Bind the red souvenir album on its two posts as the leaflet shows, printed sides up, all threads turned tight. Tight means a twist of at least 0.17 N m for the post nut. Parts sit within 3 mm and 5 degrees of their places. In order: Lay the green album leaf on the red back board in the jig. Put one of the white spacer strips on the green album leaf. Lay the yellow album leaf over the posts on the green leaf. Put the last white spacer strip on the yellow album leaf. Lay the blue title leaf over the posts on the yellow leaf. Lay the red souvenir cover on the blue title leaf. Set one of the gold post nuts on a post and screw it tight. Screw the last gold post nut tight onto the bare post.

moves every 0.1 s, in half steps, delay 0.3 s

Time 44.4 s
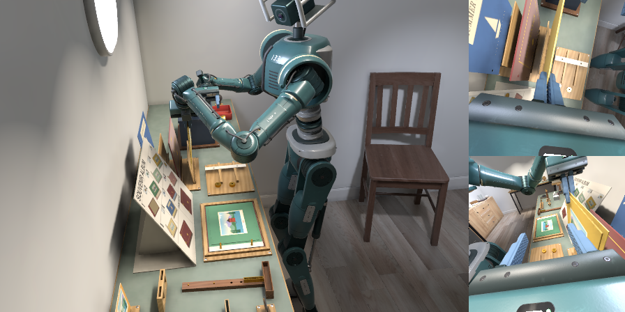C527 R468656675510517402400500490075e520666774 L451657635495587550600500510004e502648565

L564458474e535472455
L575474489
L576486499
L558494503
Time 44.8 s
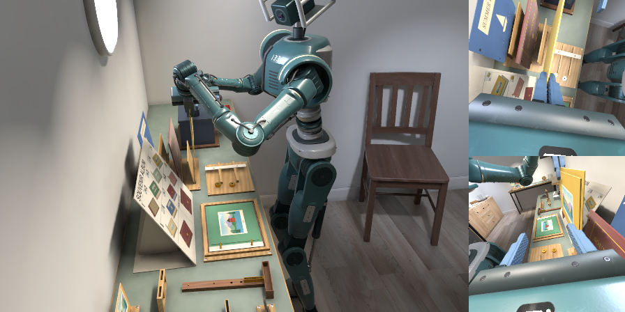C527 R468656675510517402400500490075e520666773 L457642623495587550600500510004e506636554

L535496502
L517498500
L506500500
hold
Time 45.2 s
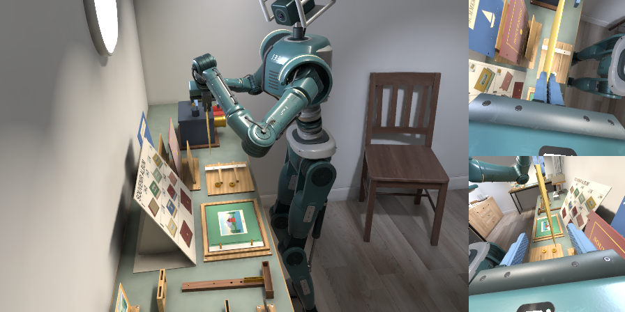C527 R468656675510517402400500490075e520666773 L472637622495587550600500510004e513635548

hold
hold
R503500486500500500460
R503500469500500500460
R505502448500500500460
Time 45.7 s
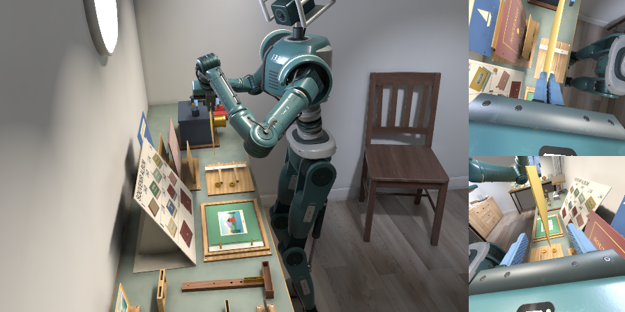C527 R468656675510517402400500490075e520666773 L474637622495587550600500510004e514635547

R505502436500500500460
R505502442499500501460
R505500459499500501460
R503500480500500500466
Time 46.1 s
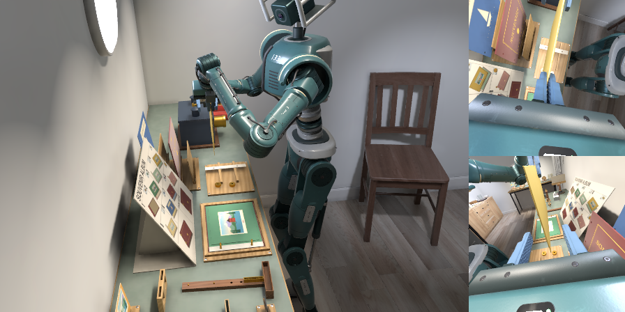C527 R469656669510517402400500490052e518667770 L474637622495587550600500510004e514635547

R500500494
hold
hold
L501500501500504497524
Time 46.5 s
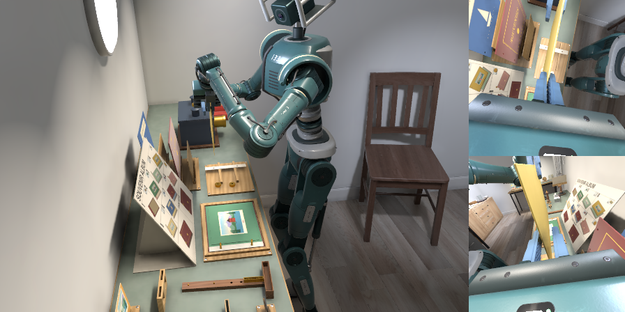C527 R470656660510517402401500490016e514669765 L474637622495587550600500510004e514635547

hold
hold
hold
L501500499500500500500
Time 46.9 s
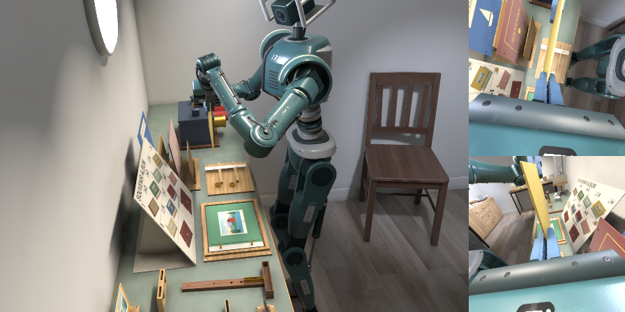C527 R470656660510517402401500489004e514669765 L474637622495587550599500510006e514635547

hold
R500500500
R500506497 L500496494
R502514493 L502492487
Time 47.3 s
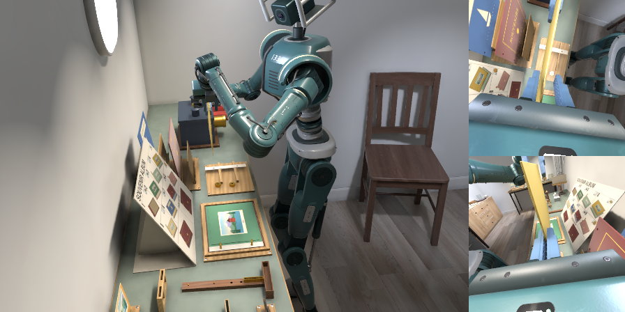C527 R470656660510517402401500490004e514669765 L474637622496587550600500509028e514635547

R503532486500500497500 L505488468499500501500
R505548476500502494500 L508486448494500500500e533472471
R506556466500502489500 L510496427490500498500e550462460
R509554458503502483500 L513512413484500498500e560470462
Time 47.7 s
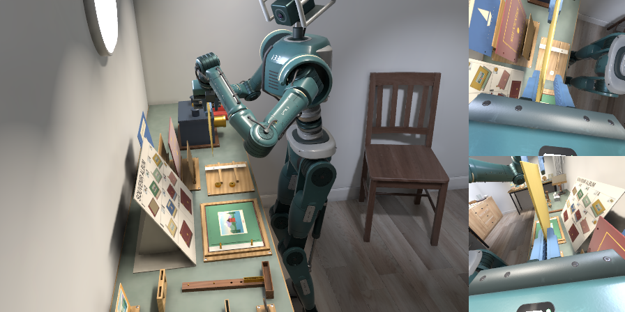C527 R470658659510517402401500490004e514670765 L474636621496587550600500510028e514634547

R514544454506502475500 L517534406479500498500e567484466
R515532452506504466500 L519550404473500498500e568484470
R515526452508504462500 L520558403472500497500
R515524452508504462500 L520558403472500497500
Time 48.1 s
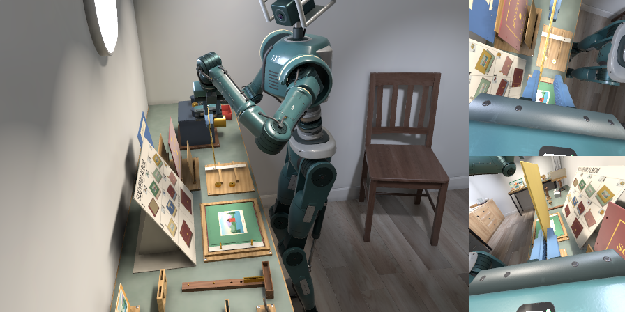C527 R471669653510518402401508491004e516674760 L476636606496590544600500510028e524628540

R518524452508504462500 L520558403470500498500
R518522452508506462500 L520558403470500498500
R516522454506506463500 L519558404472500497500
R518524452506504463500 L519556404472500497500
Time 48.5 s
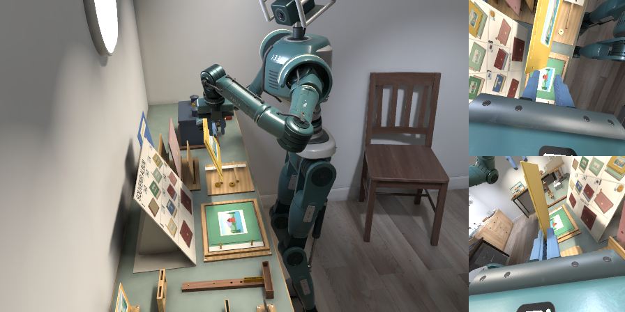C527 R475675642513521403406534495004e513676754 L480647585498597525600500510028e539624534

R516522451508504462500 L517556414472500497500
R515522452508504462500 L514556425475500500500
R516522454506504463500e498512458 L510556444479500498500
R518524452506504463500e502512456 L506556461483500500500
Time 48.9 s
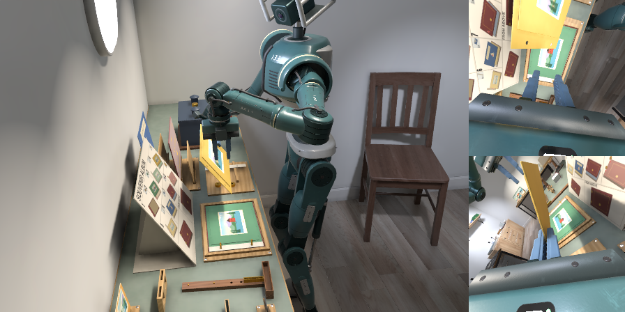C527 R479680632515522404419559501004e511678747 L485660564500600504600500510028e552618531

R518522452508504462500e501510458 L503556477486500500500
R516522454509504463500 L502556484487500498500
R516522454508504465500 L500556489489500500500
R516522451506504463500 L500556489489500500500
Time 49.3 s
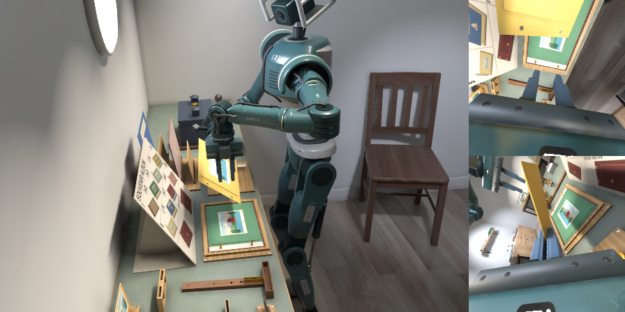C527 R482685621519523405439579507004e510680738 L487672551501599488600500509028e557615531

R518522452508506462500 L503556489489500500500
R516522454508506462500 L502556487489500500500
R516524454508504465500 L502556487487500498500
R515524452506504469500 L500554489489500500500
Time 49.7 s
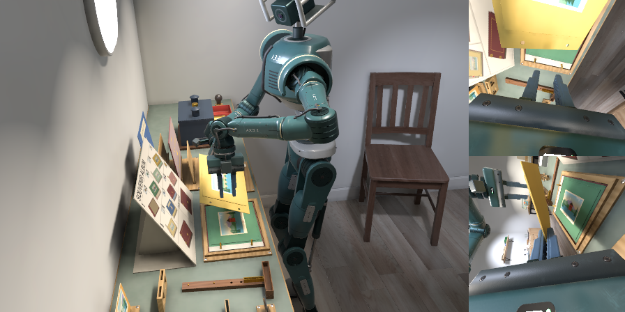C527 R486690611523524406463592514004e510681728 L488684548502598479600500509028e555619531

R512524458505504476500 L500550489489500500500
R509524466502502482500 L502544490492498500500
R506520477 L500530494494500500500
R503514486500500497500 L500518497496500499500
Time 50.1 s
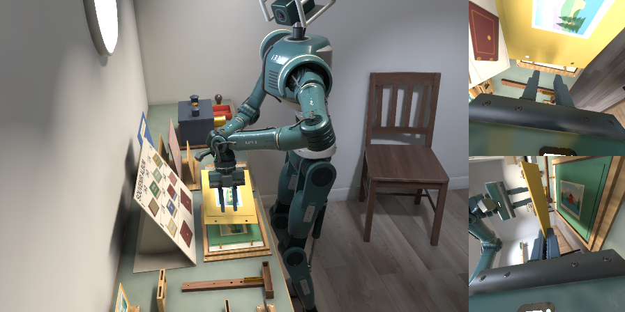C527 R489695601525523406489597521004e511682718 L488697545503596471600500509028e553624532

L500508500
hold
hold
hold
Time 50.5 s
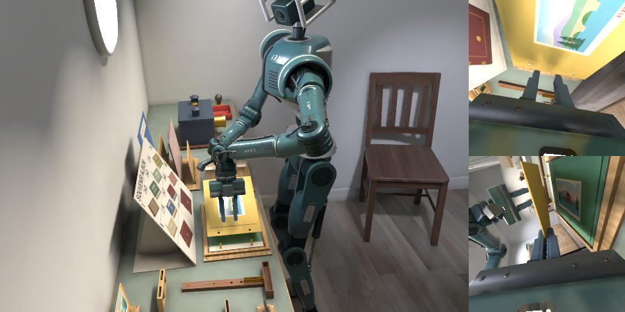C527 R491700595527522406498597522004e512682712 L488704544504594466600500509028e551628533

hold
R501500496
R502502490
R502504482
R502508476
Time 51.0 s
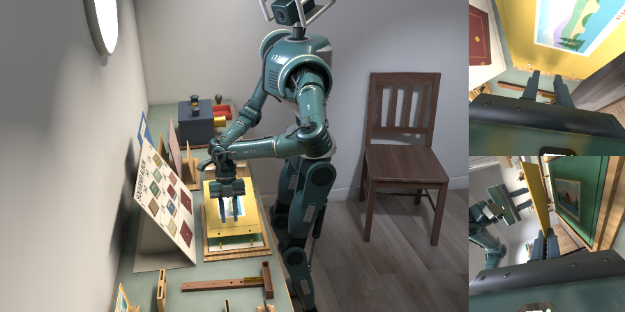C527 R491700595527523406498597523004e512682712 L488704544504594466600499510028e551629533

R503506475
R503506480
R502506487
R500510494
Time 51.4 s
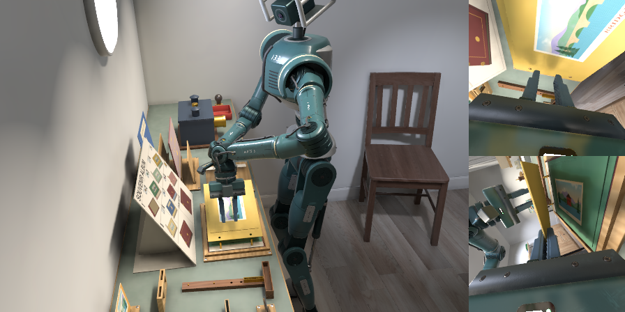C527 R491701591527522406498597523004e512681709 L488704544504594466600499510028e551629533

R499512499
R500514500
R500516500
R500518500
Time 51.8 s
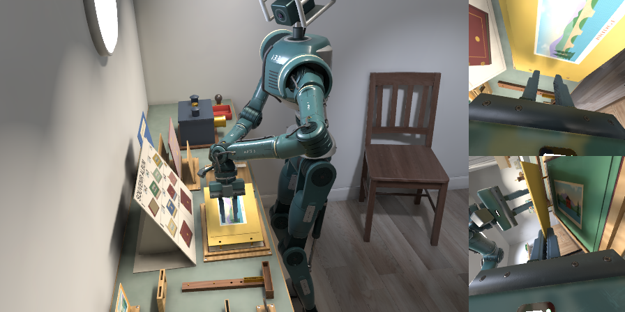C527 R491703588527522406497597523004e512680705 L488704544504594466600499510028e551629533

R500518500e494498500
R500516500e487494504
Re489496503
hold
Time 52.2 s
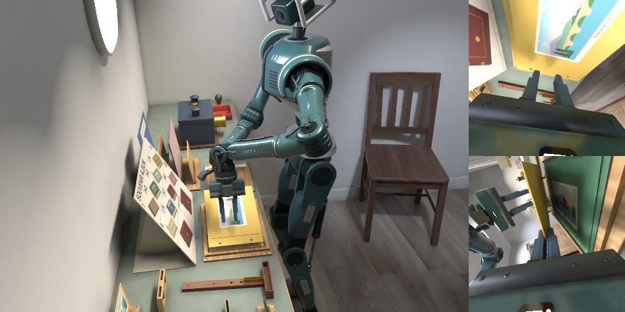C527 R491706589527520406498598520004e514681704 L488704544504594466600499510028e551629533

R500500500
hold
R500500500500500500540 L500500500500500500512
R500500500500500500540
R500500500500500500540
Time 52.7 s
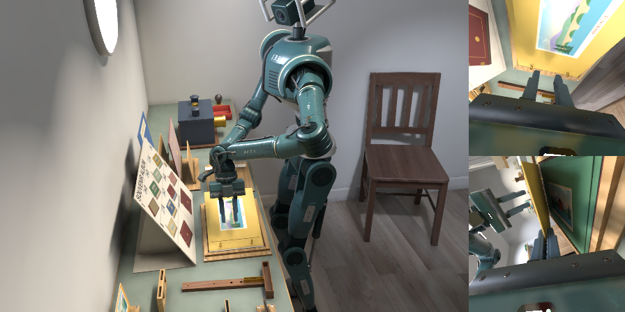C527 R491708588527523406497597523004e512680705 L488704544504594466600499510028e551629533

R500500500499500499540
R500500500499500499537
R500500500500500500500
hold
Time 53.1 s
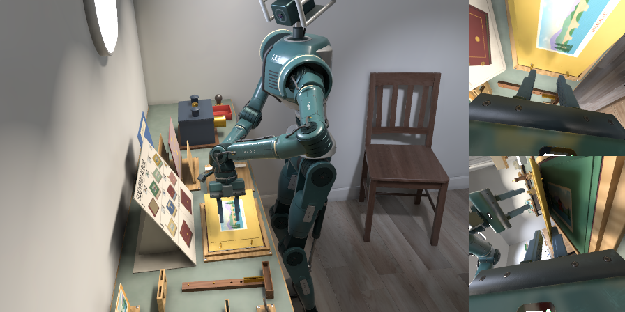C527 R491708588527523406497597523023e512680704 L488704544504594466600499510040e551629533

hold
hold
hold
hold
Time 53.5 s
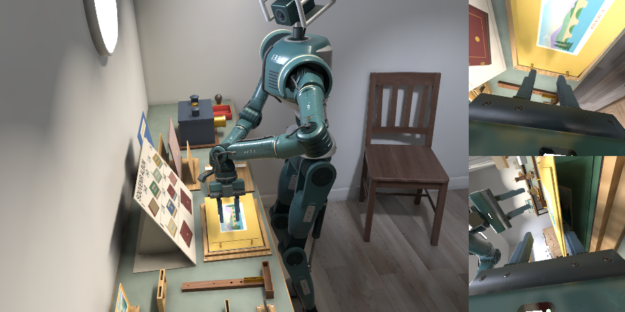C527 R491708588527522406498597523059e512680704 L488704544504594466600499510040e551629533

R500502503
R500504503
R500506503
R500508503
R499508504
R498506507
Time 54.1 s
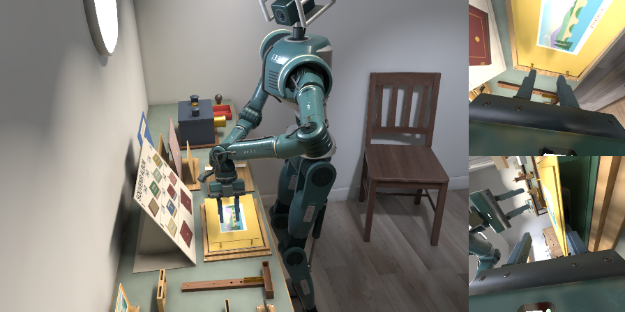C527 R491708589527522406498597523060e512680705 L488704544504594466600499510040e551629533

R498504516
R498504524 L500500503501498501500
R497502531 L497496517503494503500
R496496540 L494494534503488506500
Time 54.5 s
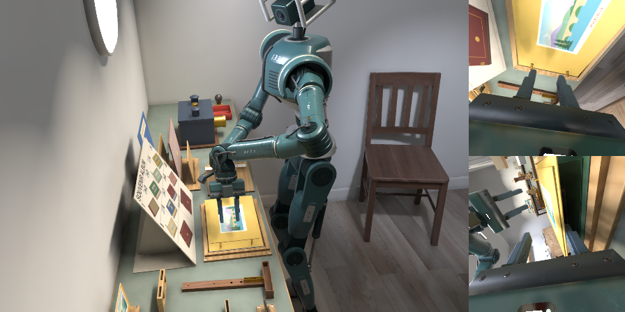C527 R491710590527522406498597523060e512680705 L488704544504594466600499510040e551629533

R496482545 L490490556505482509500
R495470552 L487486573508476511500
R493454559499498504500 L486486583512472513500
R492444563497498508500 L486490589512468513500
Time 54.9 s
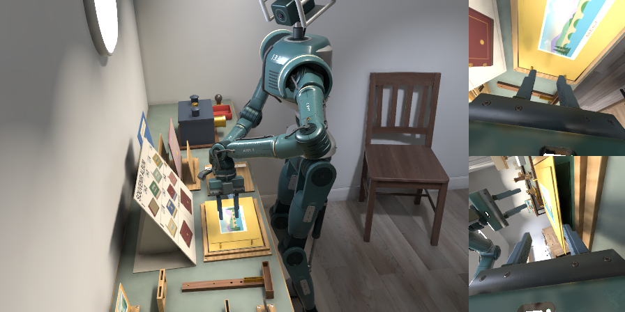C527 R491709597527522406498597523060e513682711 L487703549503595468599502516040e550630533

R490442562495498515500 L487496593512468513500
R488448559494498523500 L487500593511468514500
R483456558494496531500 L487504593512468516500
R482462556492494535500 L488506595512466516500
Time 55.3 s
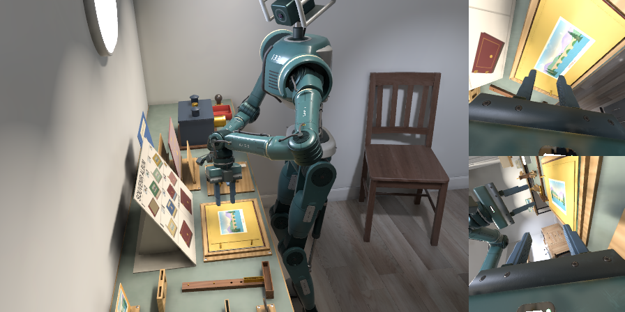C527 R489699610526523406493597522060e511682726 L484701567500597476592509537040e545636535

R483466555491494537500 L488506595512466513500
R483466555491496537500 L488506595512468513500
R483464555492496538500 L490506593512468516500
R482464553492496538500 L493508593512468516500
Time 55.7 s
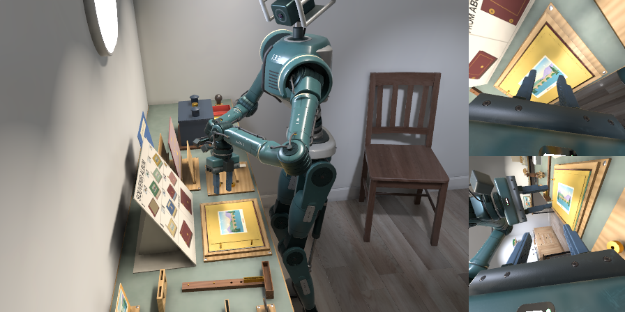C527 R485690623524524406470594516060e509679739 L481701588493598484579515559040e538647541

R482464553491494537500 L497510592512468513500
R483466555491494537500 L498512593512468513500
R483466555492496538500 L501512593512468516500
R483464555492496538500 L504512593512468516500
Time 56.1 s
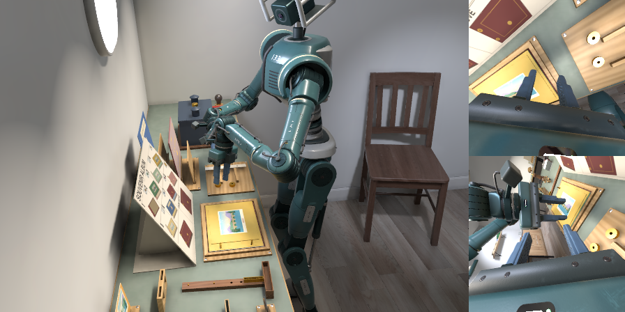C527 R482683634519524405445583510060e510676749 L479703608485598491561516578040e532659551

R482464553491496537500 L505512592512466513500
R482464553491496537500 L503512592512466513500
R482464553492496535500e518488530 L503512592512468516500
R485464553494494537500 L503512592512468516500
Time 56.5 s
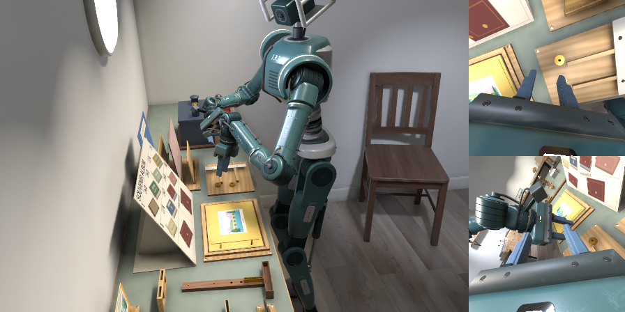C527 R478675646516523404423564503060e512673759 L480706628476597495539514591040e528671565

R485464553492494538500 L504512591512468513500
R483464555491496537500 L503512589512468513500e501526579
R483464555491496537500 L503510581511472514500e501520571
R482464553491496537500 L503510569510476513500e506514561
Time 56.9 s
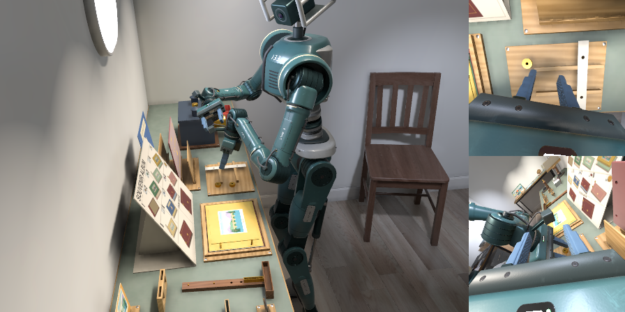C527 R474667658513522403409541497060e515669766 L480708648467594497514508599040e527680583

R485468548494496534500 L502506548507484507500
R487472541494496528500 L501504530504490504500
R491480528495496521500 L501502513
R493488518497498514500
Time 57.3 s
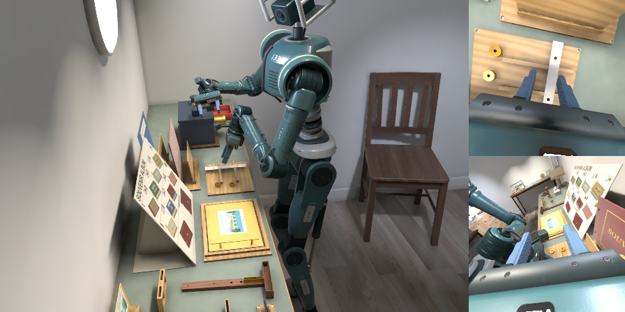C527 R470659670510519402401514493060e519667772 L481710664459591496494501600040e528685598

R497494508
hold
hold
hold
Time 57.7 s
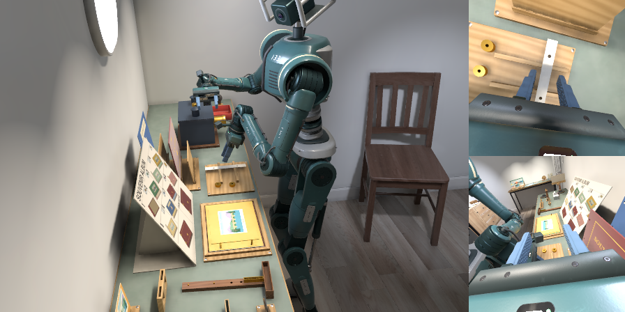C527 R468656676509518402400500490060e520665774 L481710667458591496491500600040e529685602

L500506500500500500494
L500514500
L500524500
L500530500
L500532500
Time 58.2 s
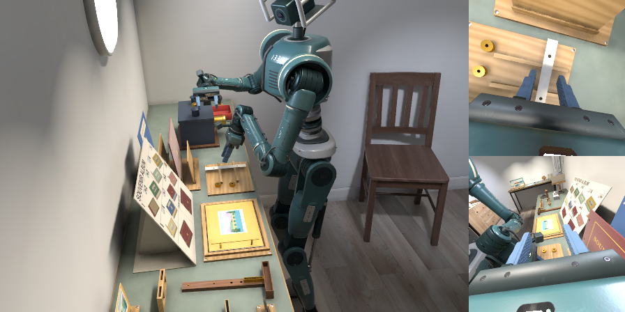C527 R469656676510518402400500490060e521665774 L481711667458591496491500600035e529685602

L500530500
L501522501
L501514501
hold
